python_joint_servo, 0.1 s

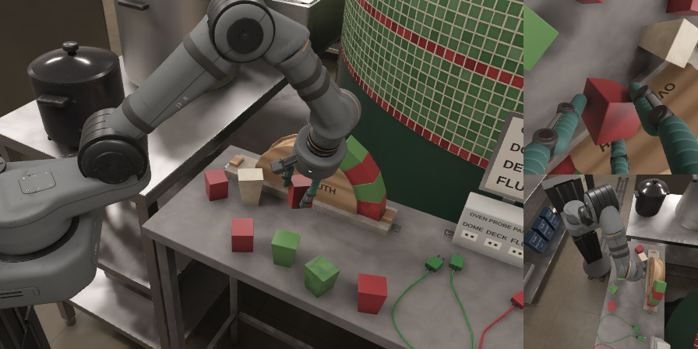R joints -21 20 39 104 23 52 -100, 576 185 125, -3 42 -91, -85 47 24, 58. Torso joints 935. Base. Camera 319 -624 819, 16 77 -62, 98 -18 3
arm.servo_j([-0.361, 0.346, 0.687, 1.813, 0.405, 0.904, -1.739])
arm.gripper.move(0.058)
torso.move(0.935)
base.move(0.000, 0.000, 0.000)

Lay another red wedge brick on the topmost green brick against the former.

arm.servo_j([-0.458, 0.404, 0.559, 1.897, 0.382, 0.769, -1.318])
arm.gripper.move(0.047)
